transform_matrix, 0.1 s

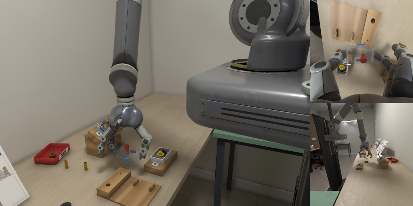R 462 -2 115, 2 0 -100, 96 29 2, 77, tips 0 -55 176, 30 94 176, 0 45 177, -30 95 176. Base. Camera -21 499 512, 55 -77 -31, -82 -57 -3
matrix: -0.288 0.957 0.025 0.462 0.957 0.288 0.003 -0.002 -0.004 0.024 -1.000 0.115; gripper: 0.077; thumb: 0.000 -0.055 0.176; index: 0.030 0.094 0.176; middle: 0.000 0.045 0.177; ring: -0.030 0.095 0.176
base: 0.000 0.000 0.000

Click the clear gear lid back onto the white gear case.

matrix: -0.504 0.864 0.016 0.454 0.864 0.504 0.003 -0.022 -0.006 0.016 -1.000 0.120; gripper: 0.062; thumb: 0.000 -0.019 0.168; middle: 0.000 -0.003 0.160
